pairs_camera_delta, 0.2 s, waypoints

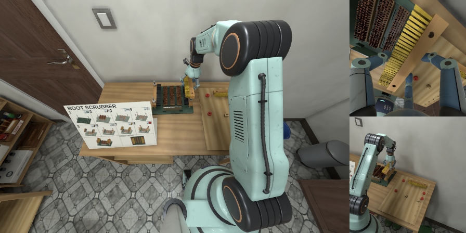R 105 -211 768, -4 47 88, 100 -3 5, 64, tips 0 -47 147, 32 20 146, -28 20 146. Base. Head 0 62. Camera 741, 0 -47 -88

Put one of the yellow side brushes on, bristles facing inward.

position x=+0 y=+3 z=+6 rotation rx=+0.1 ry=-0.2 rz=+0.1 grip=-15 thumb thumb_x=+0 thumb_y=+9 thumb_z=-1 index index_x=-3 index_y=-3 index_z=+0 middle middle_x=+3 middle_y=-6 middle_z=-1 | base forward=+0 left=+0 turn_left=+0.0
